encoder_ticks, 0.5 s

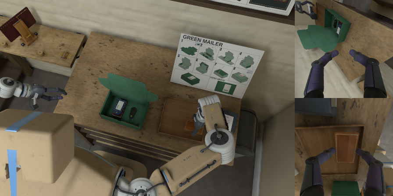R joints 95 49 -123 75 -61 13 -60, 418 -437 929, 0 5 -100, -100 3 0, 54, tips 0 -31 146, 0 40 147. L joints 47 80 -56 134 -41 0 74, 340 225 1061, 35 -66 -67, -31 59 -74, 28, tips 0 23 146, 0 -22 147. Torso joints 605. Base. Camera 21 -300 2073, 38 11 -92, 28 -96 0
3129,2603,650,2907,1359,2193,1368,54,0,-31,146,0,40,147,2583,2960,1407,3568,1578,2053,2893,28,0,23,146,0,-22,147,605,0,0,2048

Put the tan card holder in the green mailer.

3108,2542,809,3166,1268,2039,1983,39,0,-26,145,0,33,146,2583,2959,1407,3568,1578,2053,2893,28,0,23,146,0,-22,147,605,0,0,2048
